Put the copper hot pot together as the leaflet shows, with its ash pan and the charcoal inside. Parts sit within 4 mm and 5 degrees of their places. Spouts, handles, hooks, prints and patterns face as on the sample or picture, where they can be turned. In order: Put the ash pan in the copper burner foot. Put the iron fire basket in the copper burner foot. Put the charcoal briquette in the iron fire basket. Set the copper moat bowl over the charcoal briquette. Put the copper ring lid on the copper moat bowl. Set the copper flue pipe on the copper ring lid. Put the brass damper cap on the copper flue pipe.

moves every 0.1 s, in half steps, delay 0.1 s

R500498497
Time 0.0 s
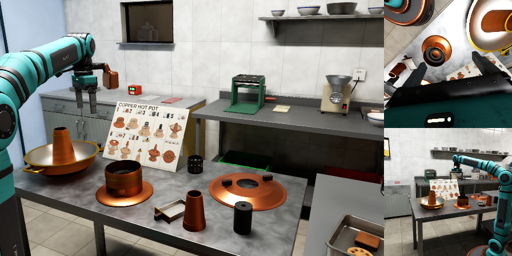C517 R402568524500600500433500574110

E494490
E480465
E461433
E446407
E442400
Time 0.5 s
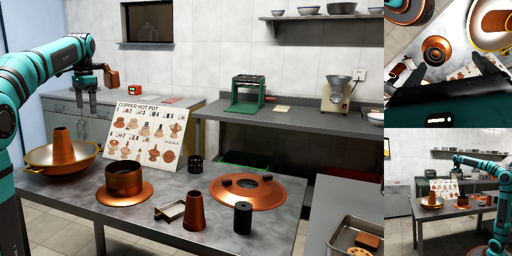C517 R402568524500600500433500574110

E451415
E468446
hold
hold
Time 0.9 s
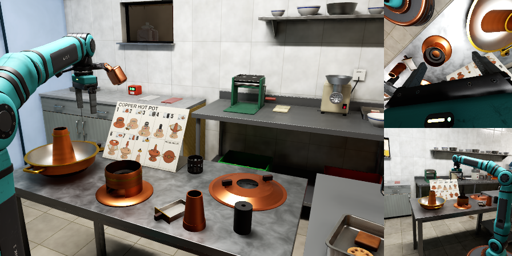C517 R402568524500600500433500574110

hold
hold
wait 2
E502504
E507522
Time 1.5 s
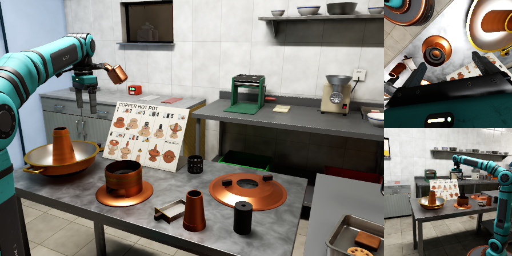C517 R402568524500600500433500574110

E517553
E527588
E536617
E541632
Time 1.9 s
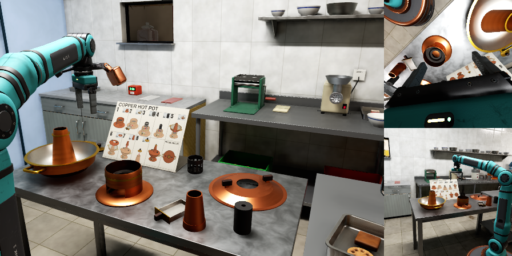C517 R402568524500600500433500574110

E540631
E535613
E525581
hold
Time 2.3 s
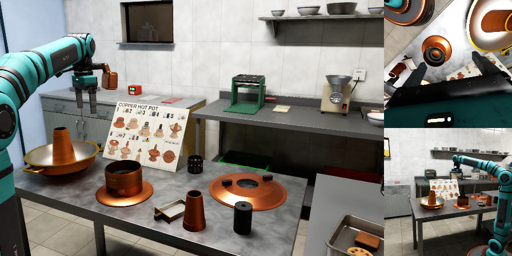C517 R402568524500600500433500574110

hold
hold
hold
hold
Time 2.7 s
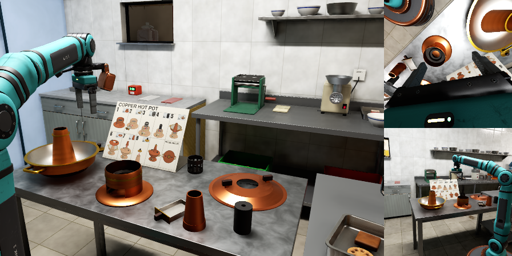C517 R402568524500600500433500574110

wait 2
R511506485
R524520473501500499500
R544536454503500497500
R559550440504500496460
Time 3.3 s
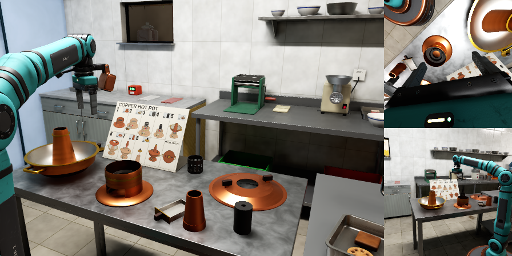C517 R404570522500600500433500574110

R573562428507500493460
R584572419509500490460
R588576415511500488462
R590578412512500487500
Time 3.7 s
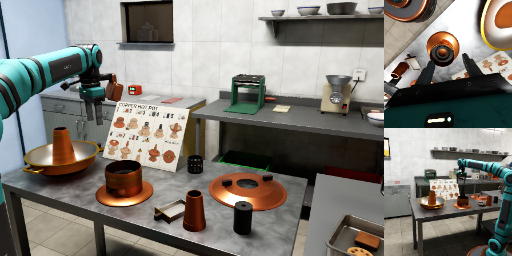C517 R415580511504600503433500574049

R590578412513500485500
R592578413513500485500
R592578413515500484500
R590578415515500484500
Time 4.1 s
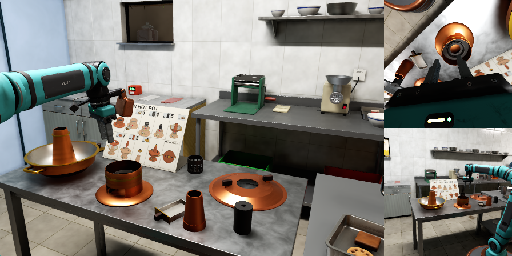C517 R430593498511599510433499574040

R590580415513500482500
R590580415513500482500
R591582417512500484500
R592582419513500485500
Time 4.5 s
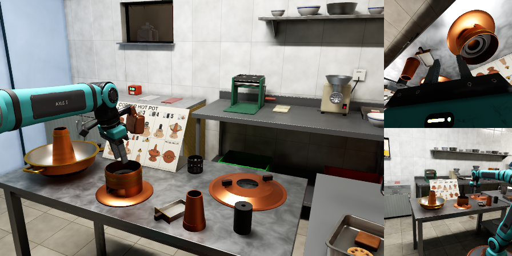C517 R444606485519597518433499574040

R591586420512500487500
R588586423511500485500
R583586432509500487500
R575582444507500490500
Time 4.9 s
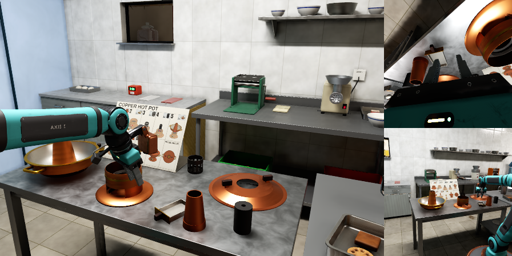C517 R458619472525594524433499574040

R560574460
R544562475501500496500
R526540489
hold
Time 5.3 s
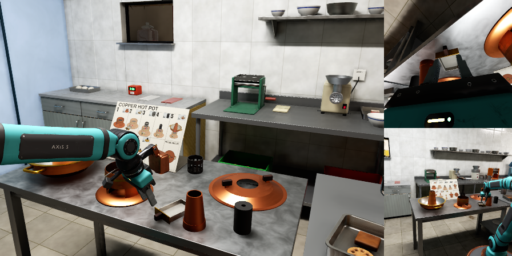C517 R468631466528592526433500574040

R503504500501500499500
hold
hold
hold
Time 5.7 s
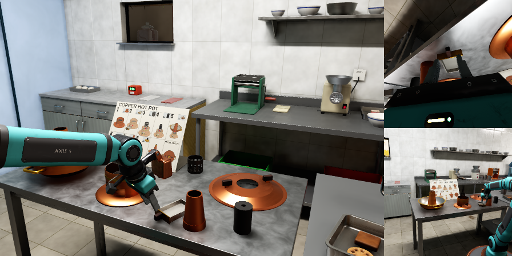C517 R469633466529592527433500574040

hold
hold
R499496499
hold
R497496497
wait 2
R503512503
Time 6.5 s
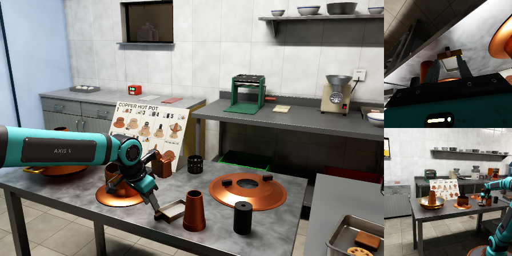C517 R469633466529592527433500574040

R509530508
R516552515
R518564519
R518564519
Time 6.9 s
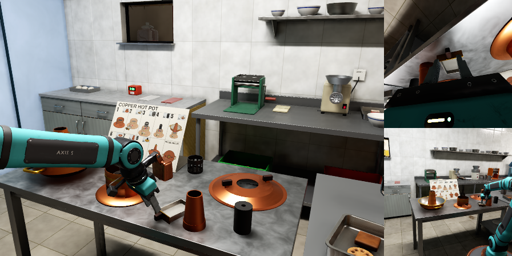C517 R470638467529592527433500574040

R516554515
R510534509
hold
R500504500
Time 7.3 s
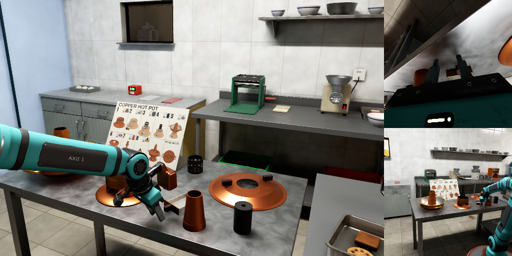C517 R473646470529592527433500574040

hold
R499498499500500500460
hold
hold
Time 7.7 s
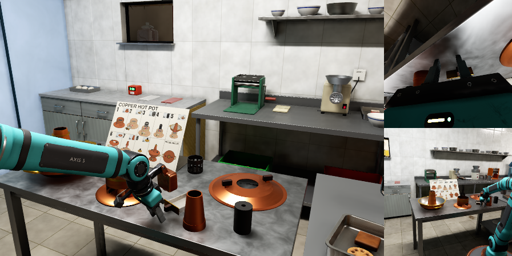C517 R473646470529592527433500574016

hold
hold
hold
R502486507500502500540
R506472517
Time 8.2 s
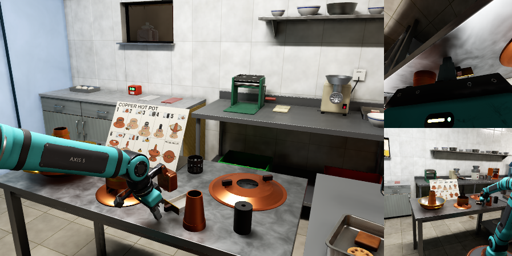C517 R473646470529592526433500574004

R514460535
R520458550499500499500
R523466558
R521480554
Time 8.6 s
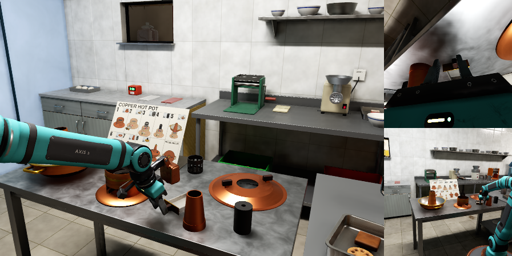C517 R476640477529592526433500574040

R515490535
R507496519
hold
hold
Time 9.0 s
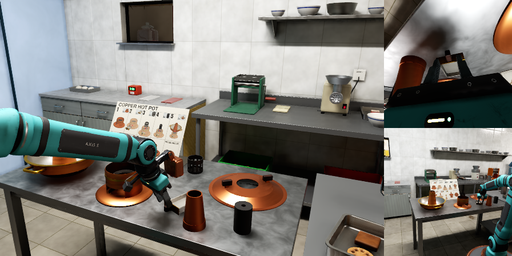C517 R478639482529592526433501574040

hold
R504512501
R509526505501500501500
R513538509
R513540512
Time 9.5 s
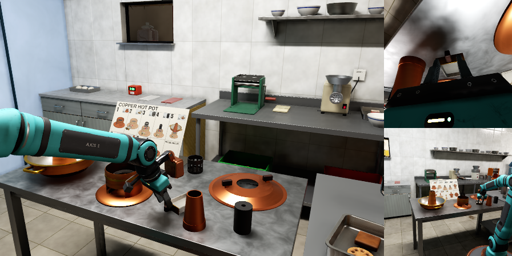C517 R478642482529592526433500574040

R509528508
hold
hold
hold
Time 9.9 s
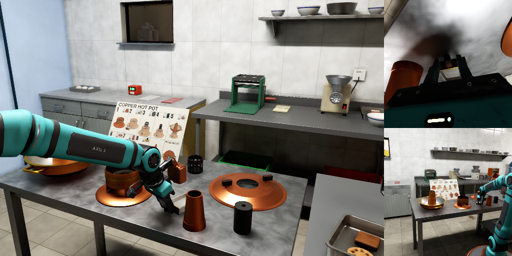C517 R480647484529592526433500574040

R499498499501500499460
hold
hold
hold
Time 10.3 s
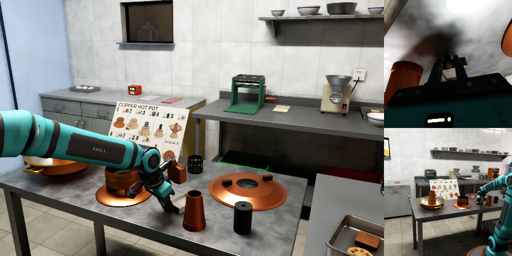C517 R480647484529592527433500574013

hold
hold
R499482499
R499464499
R493442493500498500500
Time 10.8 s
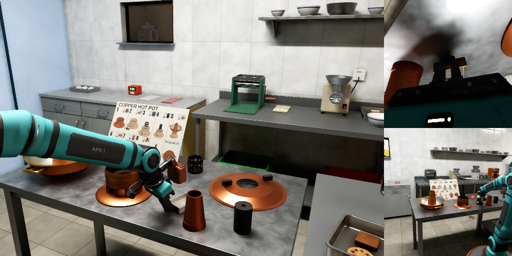C517 R480645484529592527433500574013

R484428485500496500500
R466424469500494500500
R447426451500492500500
R427438432500490500500
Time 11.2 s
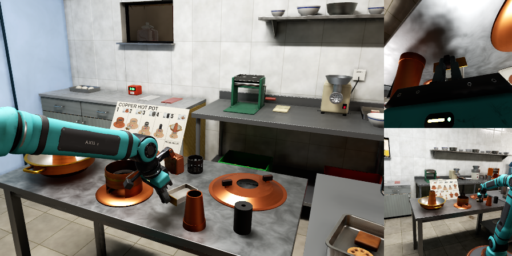C517 R476634480528592527431500573013

R410452420500486500500
R397470416500486500500
R390484417500484500500
R385496422500486500500
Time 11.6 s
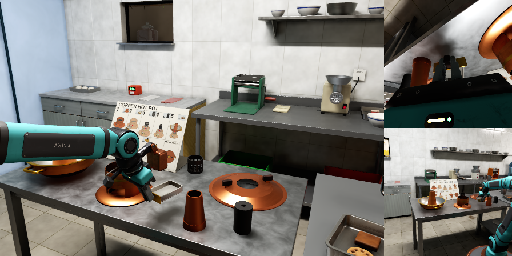C517 R461628468527592529426500567013

R380504425501486501500
R383510435501488502500
R390514446501490502500
R405516466
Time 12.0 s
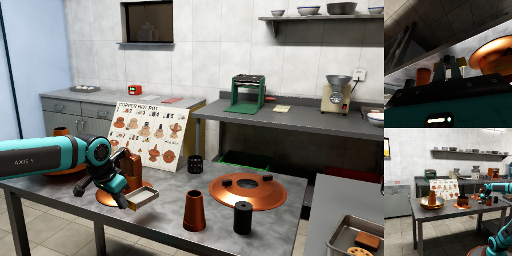C517 R443629457525592532422500562013

R424516481498496501500
R451510492
hold
R490502500
